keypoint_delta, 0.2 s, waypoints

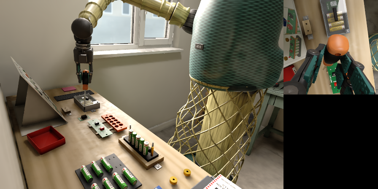R -262 271 842, -5 99 14, 98 2 18, 32. Base. Camera 484, 2 38 93, 100 -6 0

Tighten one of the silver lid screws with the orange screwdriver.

R480495530503485548437484546
